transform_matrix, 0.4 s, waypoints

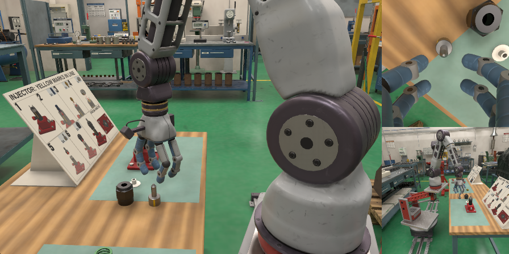R 640 -117 85, 1 0 -100, 93 -36 1, 40, tips 18 -28 147, 18 28 146, -18 28 146, -18 -28 147. Base. Camera 314 439 432, 37 -86 -34, -92 -39 -1
matrix: 0.361 0.933 0.007 0.640 0.933 -0.361 0.000 -0.117 0.002 0.007 -1.000 0.085; gripper: 0.040; thumb: 0.018 -0.028 0.147; index: 0.018 0.028 0.146; middle: -0.018 0.028 0.146; ring: -0.018 -0.028 0.147
base: 0.000 0.000 0.000

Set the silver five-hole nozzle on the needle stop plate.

matrix: 0.341 0.940 0.009 0.639 0.940 -0.341 -0.001 -0.117 0.002 0.009 -1.000 0.022; gripper: 0.041; thumb: 0.018 -0.027 0.147
